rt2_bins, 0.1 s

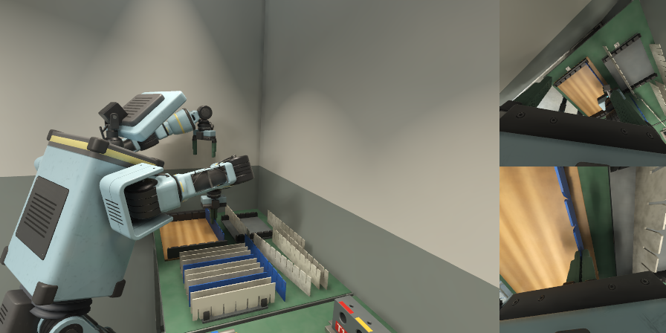R 512 -84 52, -1 0 -100, 85 -53 0, 2. L 617 87 340, -1 0 -100, 12 -99 0, 110. Base. Camera -408 -979 580, 78 59 -20, 61 -79 3

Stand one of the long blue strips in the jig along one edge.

0 128 128 128 128 127 128 255 128 128 128 128 128 128 0 128 128 128
